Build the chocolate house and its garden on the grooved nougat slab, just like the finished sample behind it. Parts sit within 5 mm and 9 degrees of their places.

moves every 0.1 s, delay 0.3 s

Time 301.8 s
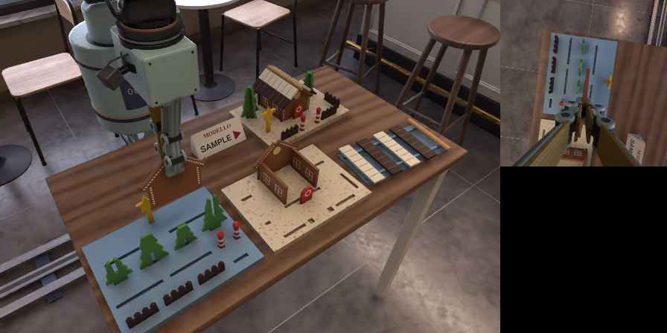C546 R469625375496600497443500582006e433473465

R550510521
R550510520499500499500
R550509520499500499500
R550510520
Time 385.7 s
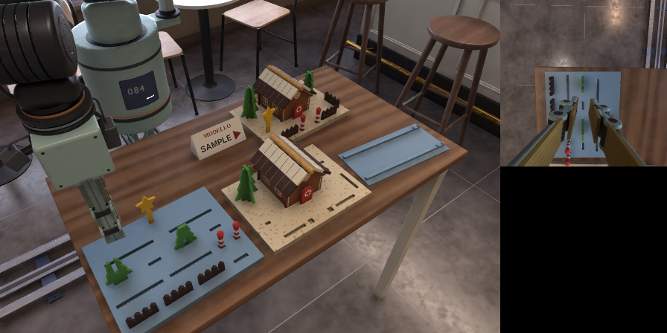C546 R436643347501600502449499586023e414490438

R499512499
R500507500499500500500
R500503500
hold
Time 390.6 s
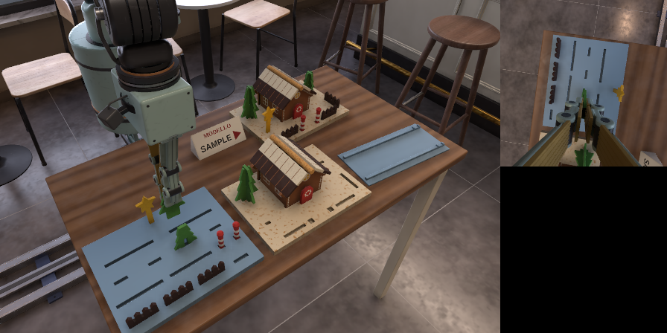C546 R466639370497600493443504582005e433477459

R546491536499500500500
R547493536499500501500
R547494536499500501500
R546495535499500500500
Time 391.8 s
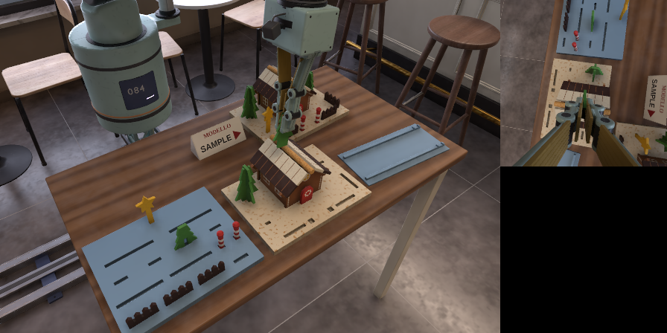C546 R524633414492598483443510582005e465473489

R533538526499500500500
R524542518
R515542512
R507537506500500498500
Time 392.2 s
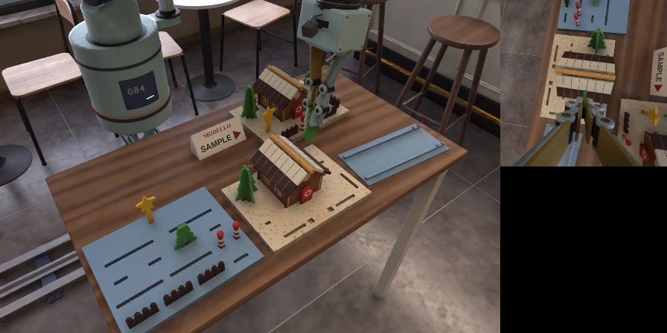C546 R541643427490598480443510582005e480481492

R503529502
R500520500
R499513499
R500508500
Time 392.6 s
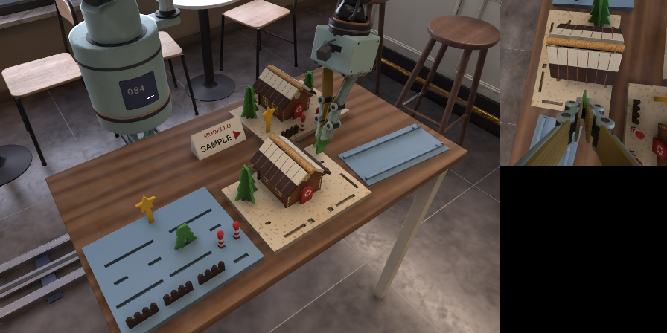C546 R547659432489597480444511582005e489490490

R500504500
hold
hold
hold
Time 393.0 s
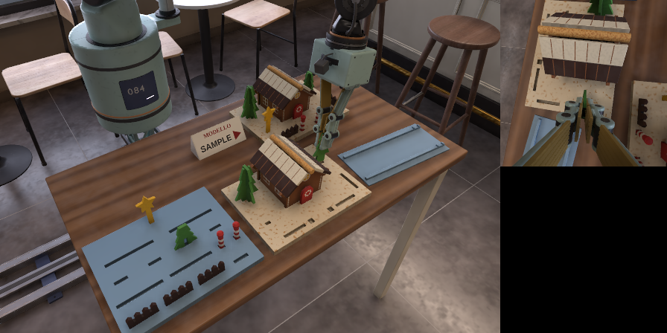C546 R547664432490597480443511582005e490492489

hold
R500502500
R500504500500499499500
R500506500
R500505500
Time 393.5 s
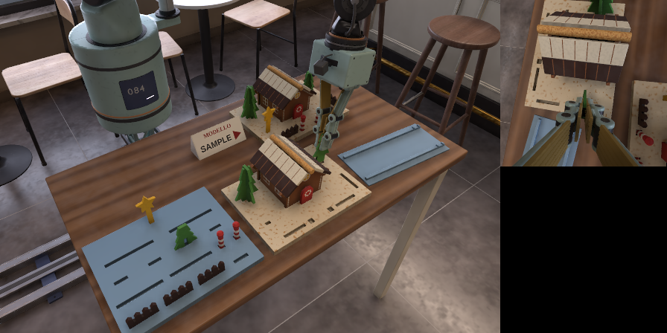C546 R547664432491597480443511582005e490492489

R500503501500500499500
R500501502
R501500502
R503501501502500499500
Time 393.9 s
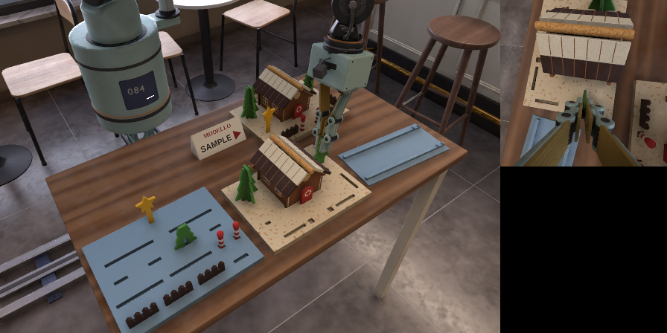C546 R547666432492598480443512581005e491492489

R501501498505500498500
R500502496508500496500
R499503496509500496500
R499503495510500496500
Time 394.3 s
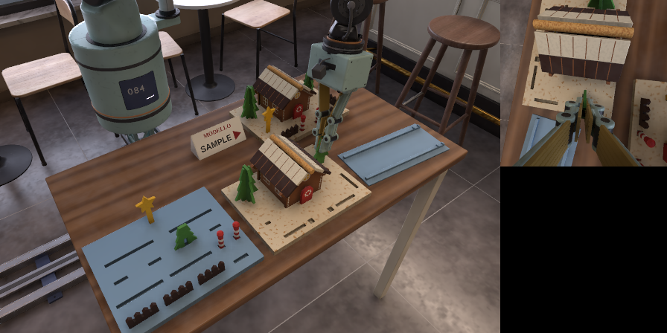C546 R547666432493598482443511582005e490492487

R500503496509500496500
R500503496508500496500
R499503498506500497500
R499504498504500498500
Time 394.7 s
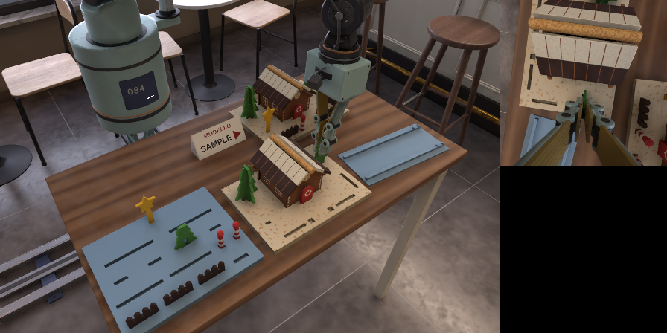C546 R546667430498600495444503583005e486493480

hold
hold
R500500500
hold
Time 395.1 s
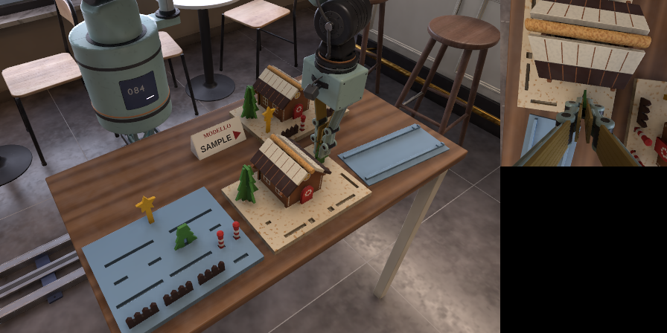C546 R546668429501600501443500582005e485494477

hold
hold
R500500500500500500516
hold
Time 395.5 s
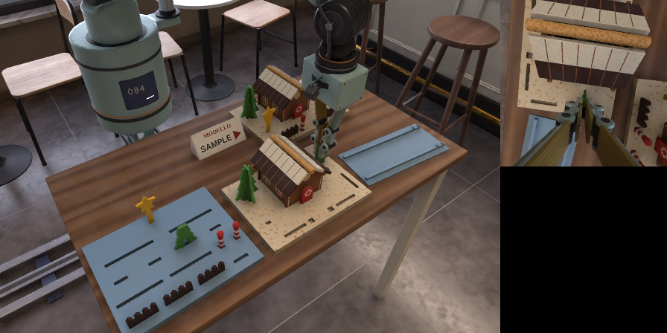C546 R546668429501600501443500582005e485494477

hold
hold
hold
hold
hold
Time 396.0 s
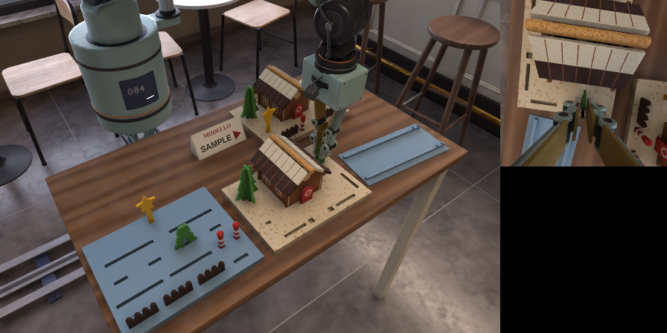C546 R546668429501600501444500583022e485494477

hold
hold
hold
hold
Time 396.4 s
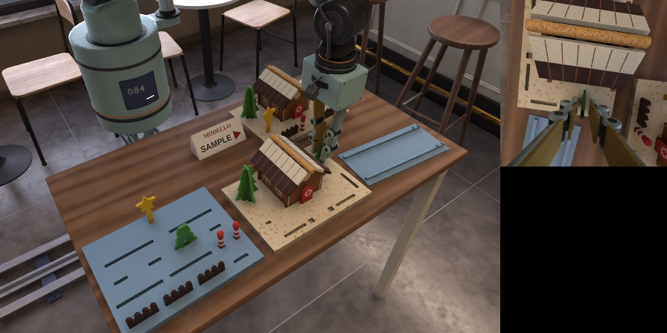C546 R546668429501600501444500583022e485494477

hold
R500497500
R500493499
R499484499
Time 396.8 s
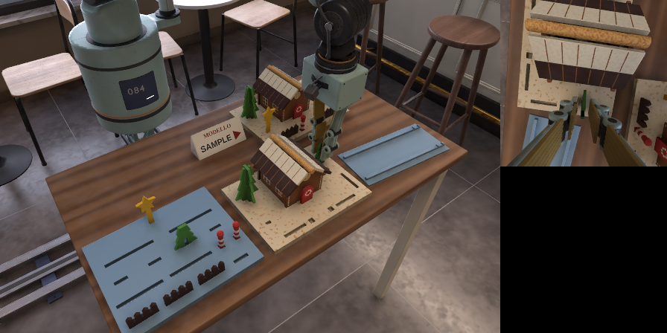C546 R546668429501600501444500583022e485494477

R499475499
R498464499
R496456496
R490451492
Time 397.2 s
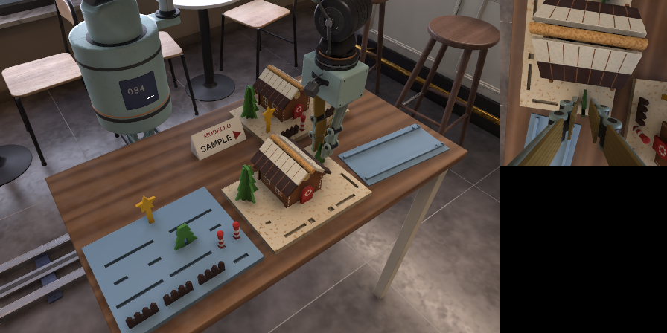C546 R545664429501600501444500583022e482491478

R483449487
R473455480
R466464473
R459479467
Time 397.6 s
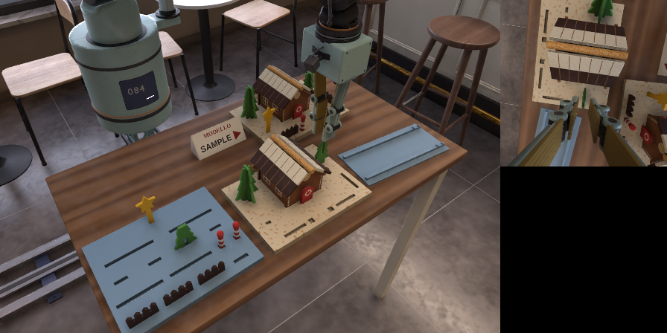C546 R543645427501600500443501582022e472481483

R455491465
R453503464
R453510464
R455516464
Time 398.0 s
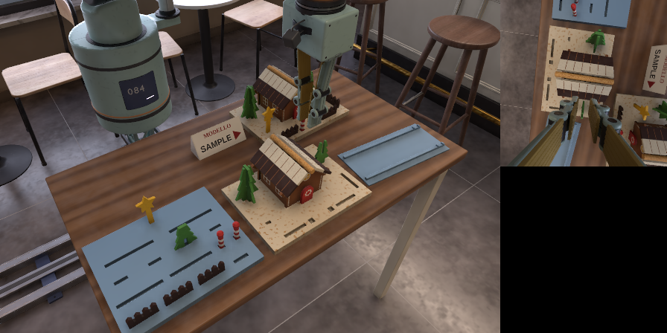C546 R528632416502600500443501582022e460475480

R456519465
R456521466498499502500
R456522466
R457523466
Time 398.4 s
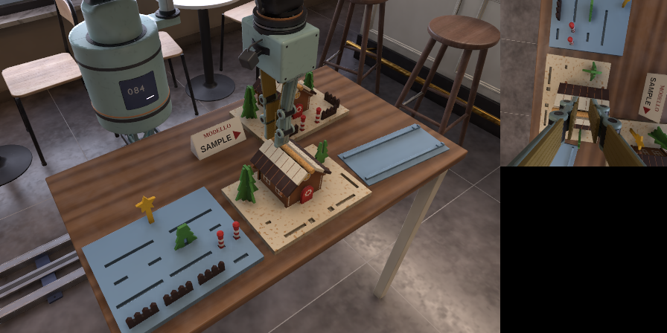C546 R509637401502600502443500582022e451477470

R456523466
R456523467
R457522467
R462519471
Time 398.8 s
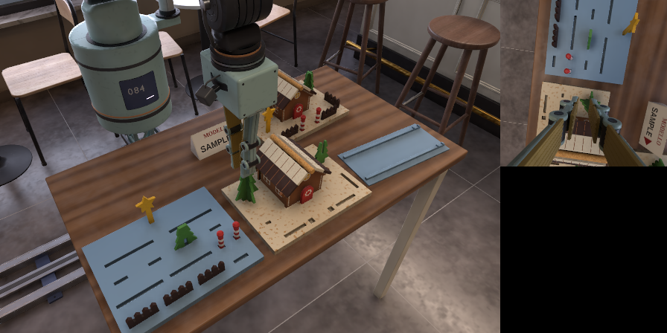C546 R491645387501600501443500582022e445481459

R469517475
R477513481
R483509487
R490505492
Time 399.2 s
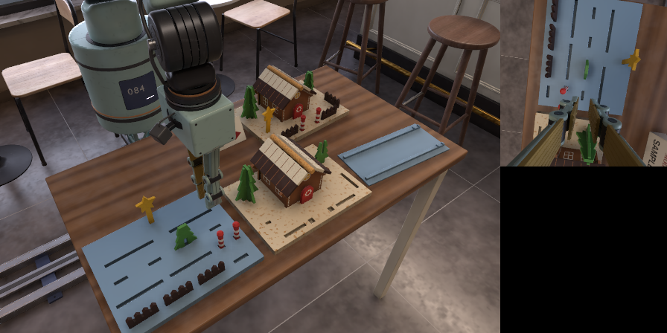C546 R475654375501600501443500582022e437487449

R495502496
R498501498
hold
hold
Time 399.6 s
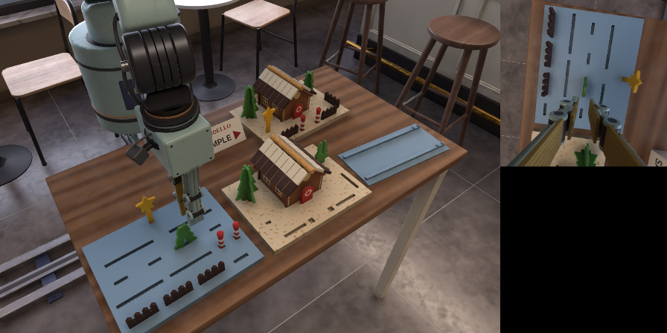C546 R468657370501600500443500582022e435488446

hold
R501501501
R501503501
R501508500
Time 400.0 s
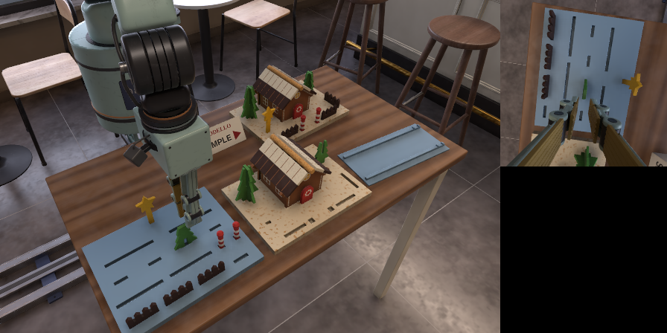C546 R468657370500600500443500582022e435488446

R501513500
R501520500
R500524500
R500523500
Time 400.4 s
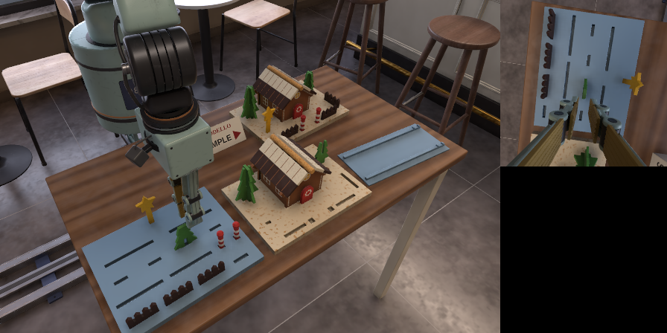C546 R468659370500600500443500582022e436490445

R500517500
R500510501
R500507500
R500504500
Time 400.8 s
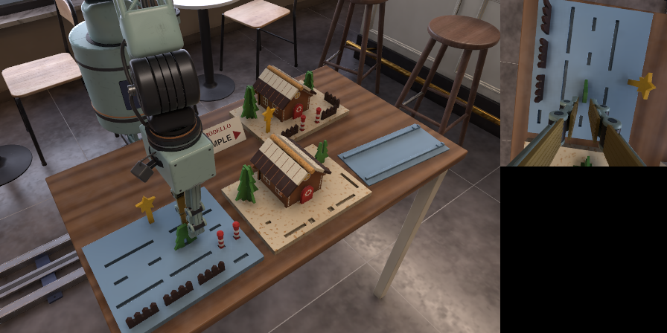C546 R469668370500600500443500582022e438495441

hold
hold
R500500500500499500485
hold
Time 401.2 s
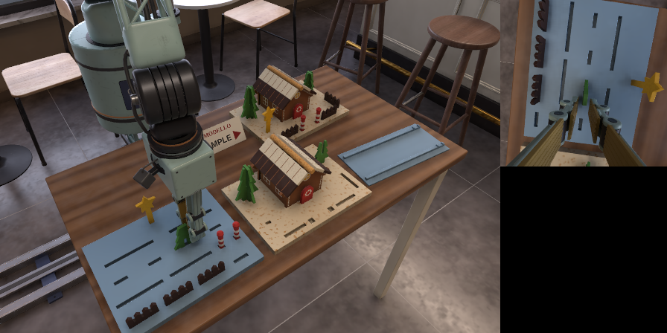C546 R469671370500600500443500582022e438496440

hold
hold
hold
hold
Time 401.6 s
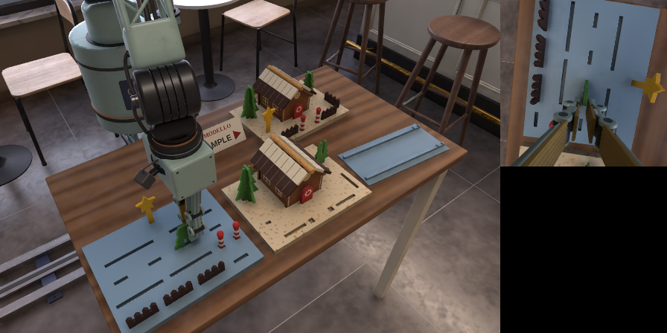C546 R469671370500600500442500581006e438496440

R500496500
R500491500
R500483500
R501476500500501500500
R504468503500503500500
R509461506500505500500
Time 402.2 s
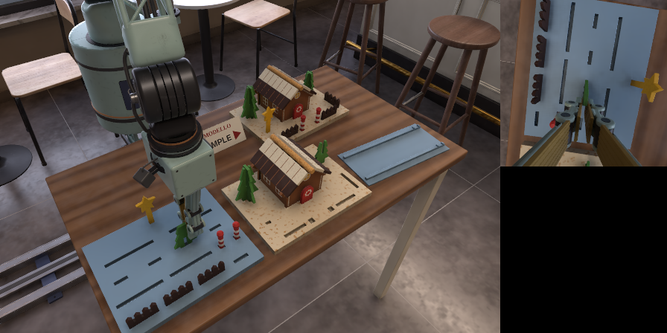C546 R469669370500600500442500581006e438494441

R517458512501510501500
R524459516501514501500
R528466519501517500500
R529473521501519500500
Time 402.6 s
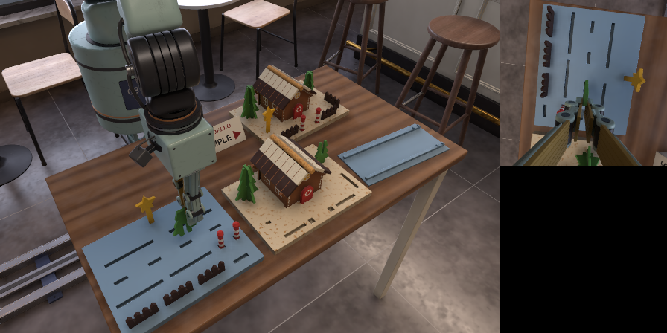C546 R471655372501600499446501584006e437485450

R530479520501520500500
R531482521501519500500
R531484522501519500500
R532486522501519500500
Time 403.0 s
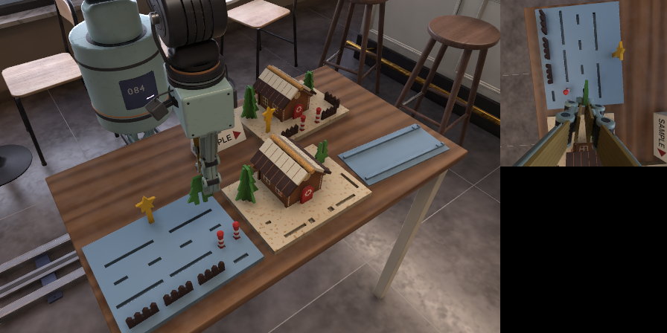C546 R482641379500600499469501595006e441479460

R533488523501519499500
R533489523501519499500
R533490523501519499500
R533491523501519499500
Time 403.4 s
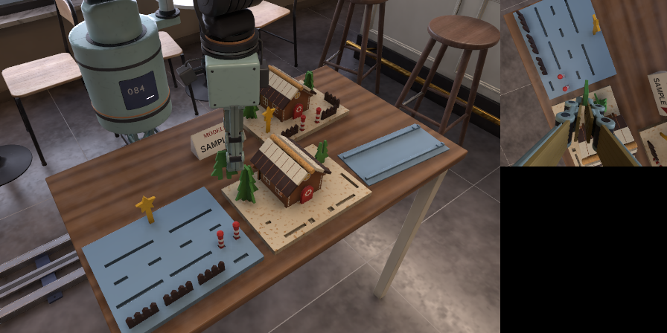C546 R495635388499600499496501600006e446476467

R533492523501519499500
R533493523501519499500
R535494523501519499500
R534495524501519499500
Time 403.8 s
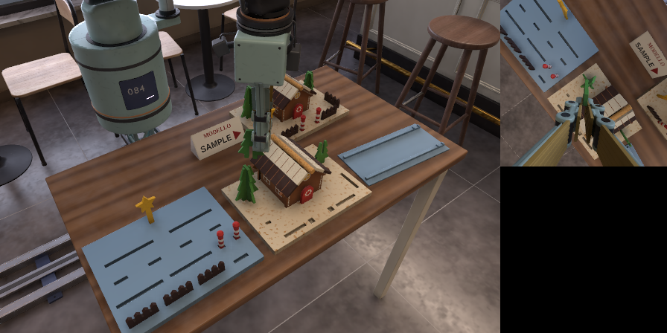C546 R509631398499600499524501597006e452475473

R534497523501519499500
R534500523501519499500
R535502523501519499500
R534506524501519499500
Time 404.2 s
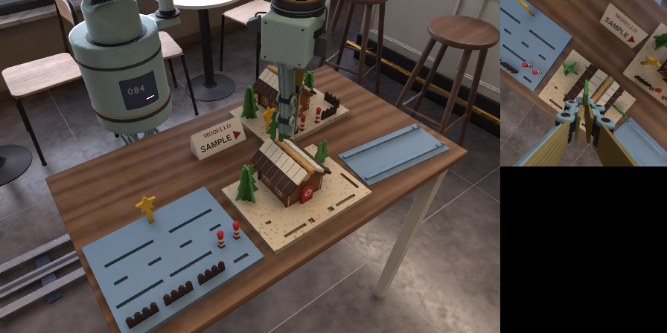C546 R523628407499600499550501587006e459476479

R535513524500518499500
R535519524500517499500
R528524520500513499500
R519527513501508499500
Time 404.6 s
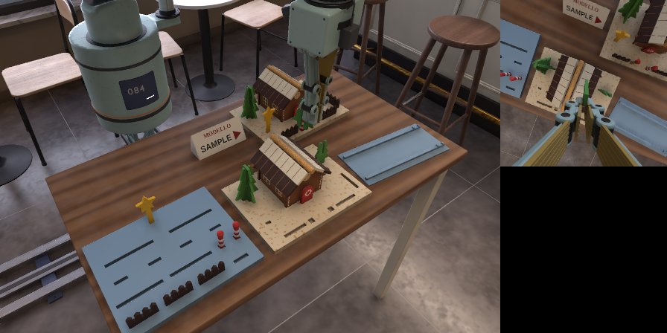C546 R537630416499600500572501570006e468478482

R510527507501504499500
R505524504
R501518502500501498500
R500512500
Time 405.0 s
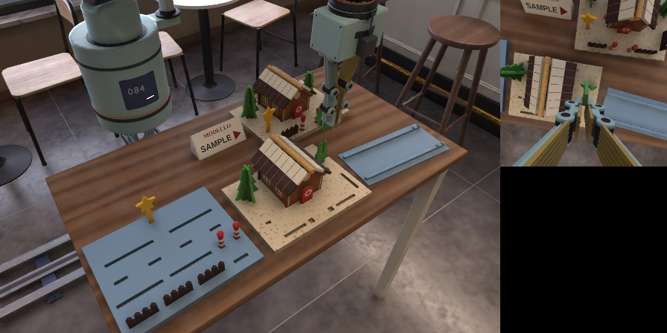C546 R548640423499600500582501557006e477484482

R500507500
hold
R500501500
hold
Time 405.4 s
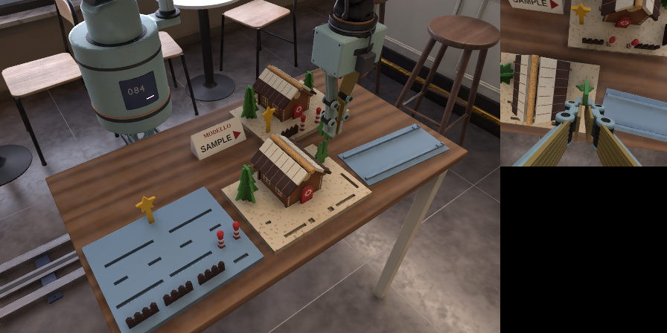C546 R549647424500600500583500556006e478487481

hold
hold
R500502501
R500505501
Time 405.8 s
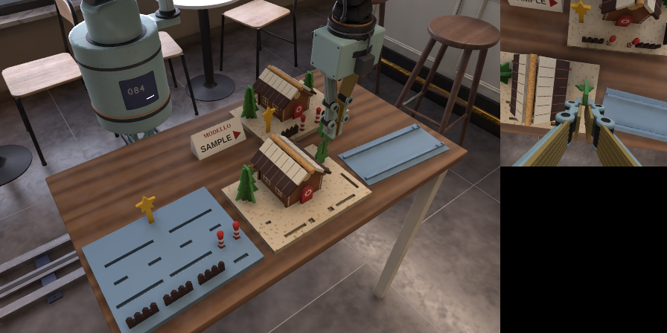C546 R549647424500600500583500556006e478487481

R500509501
R500513500
R500518500
R500521500
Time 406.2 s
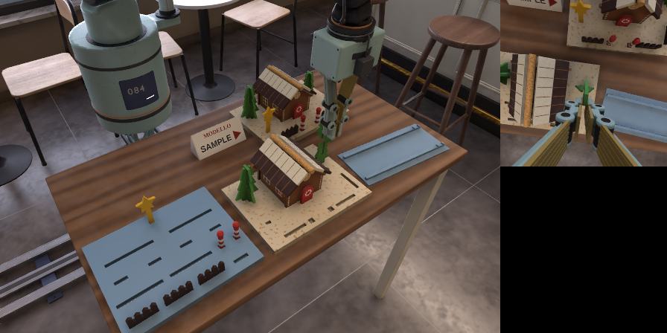C546 R549649424500600500583500556006e479487480

R500524500
R500525500
R500523500
R501518499
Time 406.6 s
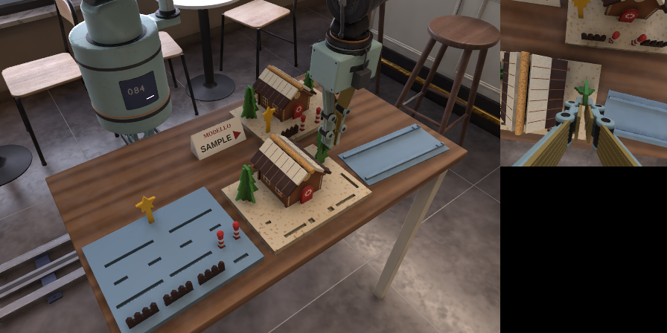C546 R549657424500600500583500556006e482492478

R500514500
R500512500
R500507500
R500505500
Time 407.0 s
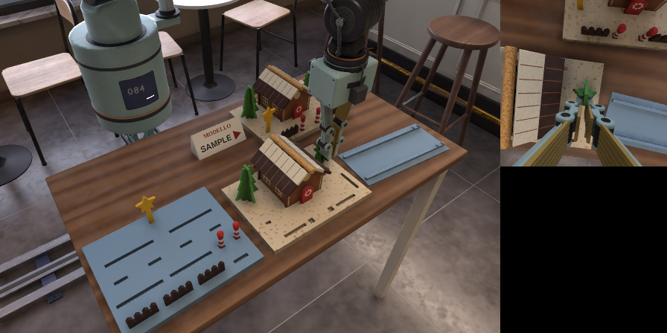C546 R549666424500600500583500556006e485496475

hold
hold
R500500500
hold
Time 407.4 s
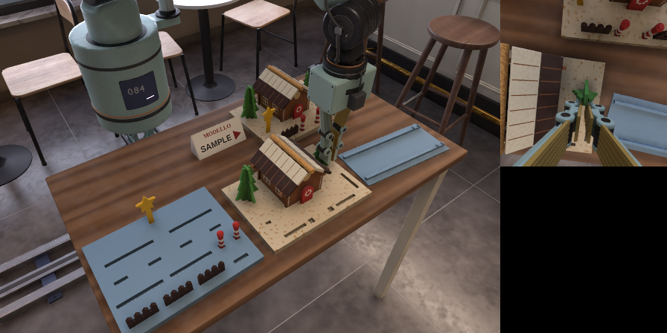C546 R549668424500600500583500556006e486497475

hold
R500500500500500501514
hold
hold
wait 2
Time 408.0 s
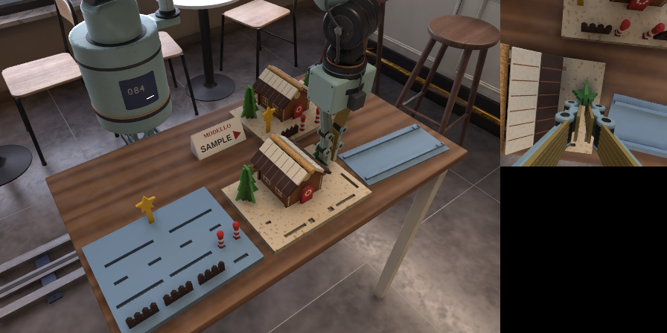C546 R549668424499600500583500556019e486497475

hold
R500496500
R500492500
R500483500
R500475500
R500464500
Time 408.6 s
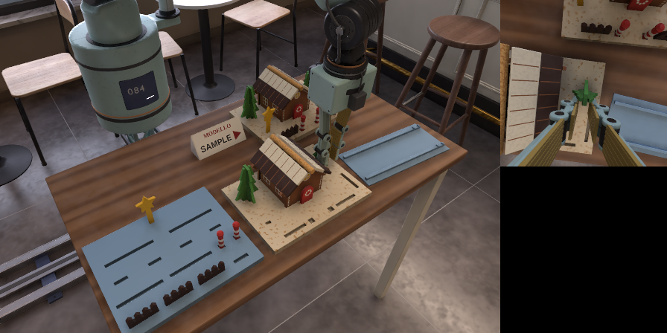C546 R549667424499600500583500556020e486497475

R499458499500499500500
R495458497500497500500
R488462495500496500503
R480472492501494501503
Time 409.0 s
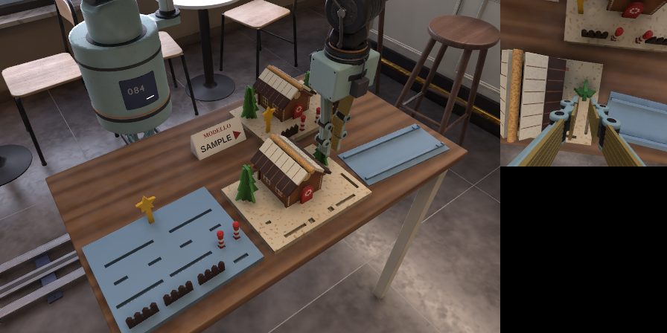C546 R549656424500600500583500556020e481489479

R473481488501491501500
R465492485501486501500
R459498483500482501500
R457502483500480501500
